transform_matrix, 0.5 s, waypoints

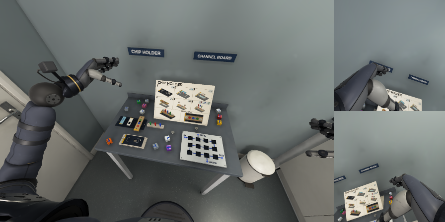R 370 -391 413, 52 72 -47, 85 -47 23, 96, tips 15 -12 123, 21 106 124, 4 106 125, -13 107 122, -28 104 102. L 514 275 493, 51 -79 -33, -84 -37 -41, 96, tips 15 12 123, 21 -106 124, 4 -106 125, -13 -107 122, -28 -104 102. Base. Head 9 46. Camera 120 13 710, 69 11 -71, 16 -99 0
right matrix: 0.059 0.854 0.517 0.370 0.517 -0.469 0.716 -0.391 0.854 0.225 -0.469 0.413; gripper: 0.096; thumb: 0.015 -0.012 0.123; index: 0.021 0.106 0.124; middle: 0.004 0.106 0.125; ring: -0.013 0.107 0.122; little: -0.028 0.104 0.102
left matrix: -0.201 -0.836 0.510 0.514 -0.483 -0.368 -0.795 0.275 0.853 -0.406 -0.329 0.493; gripper: 0.096; thumb: 0.015 0.012 0.123; index: 0.021 -0.106 0.124; middle: 0.004 -0.106 0.125; ring: -0.013 -0.107 0.122; little: -0.028 -0.104 0.102
base: 0.000 0.000 0.000
head: 0.158 0.802

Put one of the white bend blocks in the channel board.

right matrix: 0.064 0.856 0.513 0.378 0.517 -0.468 0.717 -0.392 0.854 0.219 -0.472 0.411
left matrix: -0.196 -0.839 0.507 0.523 -0.483 -0.368 -0.795 0.274 0.854 -0.400 -0.333 0.491
base: 0.119 -0.006 -0.097
